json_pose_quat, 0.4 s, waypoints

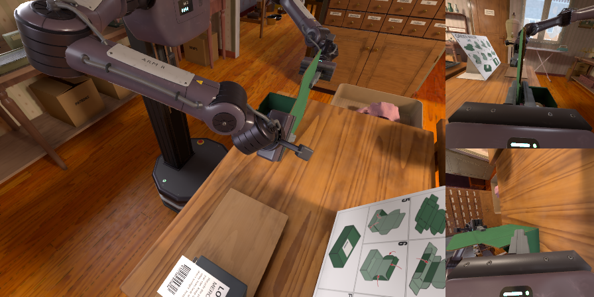R 573 -201 913, 20 77 -60, 0 -61 -79, 0. L 544 47 940, -1 -100 -8, -100 1 1, 10. Base. Camera 655 -658 1324, -38 58 -72, 86 51 -4
{"right": {"position": [0.573, -0.201, 0.913], "rotation": [0.438, -0.894, 0.042, -0.090], "gripper": 0.000}, "left": {"position": [0.544, 0.047, 0.940], "rotation": [0.485, 0.521, -0.520, 0.472], "gripper": 0.010}, "base": [0.000, 0.000, 0.000]}

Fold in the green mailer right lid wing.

{"right": {"position": [0.547, -0.174, 0.917], "rotation": [0.437, -0.894, 0.043, -0.091]}, "left": {"rotation": [0.483, 0.521, -0.521, 0.473], "gripper": 0.000}}
